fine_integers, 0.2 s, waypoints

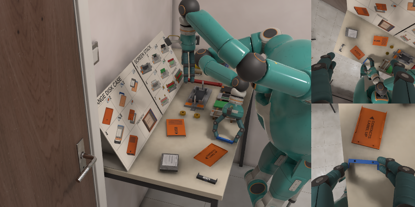R 302 89 28, 26 37 -89, 87 -49 6, 70, tips 0 -44 146, 12 41 147, -12 45 147. L 494 130 372, 0 0 -100, 0 -100 0, 126, tips 0 75 145, 12 -74 147, -12 -74 147. Base. Camera 693 1413 1010, -6 -85 -52, -100 7 0
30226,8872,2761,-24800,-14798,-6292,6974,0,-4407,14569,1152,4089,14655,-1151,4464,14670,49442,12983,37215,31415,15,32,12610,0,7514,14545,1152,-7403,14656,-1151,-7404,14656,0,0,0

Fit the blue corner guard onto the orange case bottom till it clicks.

30398,8564,3905,-25620,-15137,-4570,5338,0,-3838,14483,1152,3689,14655,-1151,3668,14583,49398,13058,37221,31412,16,39,12610,0,7514,14545,1152,-7403,14656,-1152,-7404,14656,-23,-9,4
